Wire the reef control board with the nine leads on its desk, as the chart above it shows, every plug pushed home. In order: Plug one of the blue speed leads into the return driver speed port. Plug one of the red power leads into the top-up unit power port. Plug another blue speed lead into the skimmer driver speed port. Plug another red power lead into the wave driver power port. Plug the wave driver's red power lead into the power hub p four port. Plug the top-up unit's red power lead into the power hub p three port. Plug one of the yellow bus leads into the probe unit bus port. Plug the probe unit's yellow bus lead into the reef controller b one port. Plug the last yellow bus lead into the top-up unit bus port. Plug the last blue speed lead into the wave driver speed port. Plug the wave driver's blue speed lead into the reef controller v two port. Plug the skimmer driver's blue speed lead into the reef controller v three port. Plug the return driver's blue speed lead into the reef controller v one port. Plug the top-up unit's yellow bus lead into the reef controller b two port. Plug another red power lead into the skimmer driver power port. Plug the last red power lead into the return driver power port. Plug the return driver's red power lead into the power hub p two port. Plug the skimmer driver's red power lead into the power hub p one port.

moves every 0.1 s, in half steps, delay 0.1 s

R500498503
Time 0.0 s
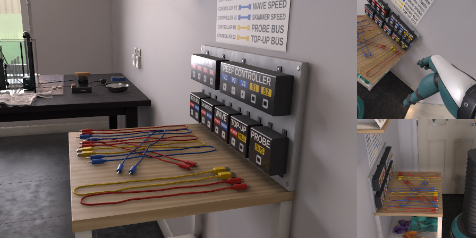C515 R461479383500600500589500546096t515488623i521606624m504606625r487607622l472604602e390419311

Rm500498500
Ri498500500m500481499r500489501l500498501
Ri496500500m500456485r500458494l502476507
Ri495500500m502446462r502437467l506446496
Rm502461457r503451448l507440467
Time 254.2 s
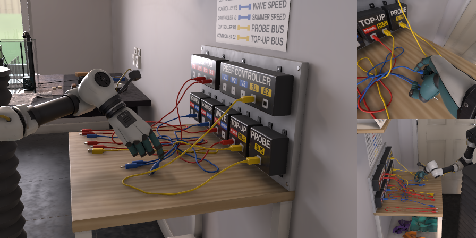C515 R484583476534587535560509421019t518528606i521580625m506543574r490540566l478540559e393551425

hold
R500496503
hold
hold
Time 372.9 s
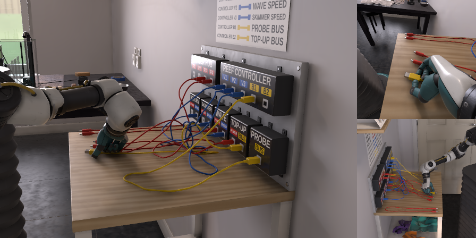C515 R443594495452587504508500600004t519532606i518559607m506543572r490540564l479539558e413536412

R498492501m500500497r500500497l501501498
R498482501m500500497r500500497l500500498
R502468503t501518490i504483489m500500497r500500497l500500498
R506460501t500514493i502486492m500500497r500501497l500500498
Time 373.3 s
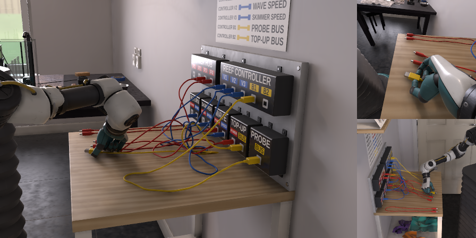C515 R443593495452587504508500600004t519533607i518559608m506543568r490540561l479540555e414535411

R510450500t499509495i502491495m500500497r500501497l500501498
R513446501i499491495m500500497l500501498
R508462501t501509495m500501498r500501498l500501498
R503484500
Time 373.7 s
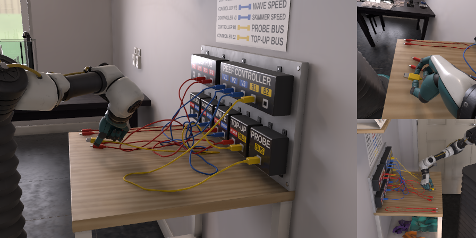C515 R445584495452588504508500600003t518533606i520559608m506543564r490541557l478541552e420527407

hold
Rm500501499r499502500l500501500
hold
R507492512500506500500
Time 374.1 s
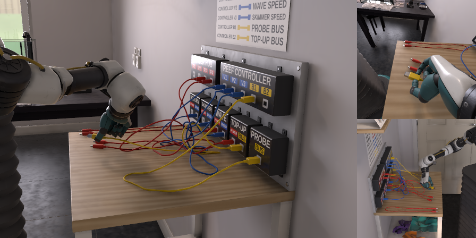C515 R445582495452587504508500600004t518533607i518559608m506545562r490542556l478542551e421525407

R520480530501514502500
R533466552501522504500
R545456569500530507500
R550448575500540510500
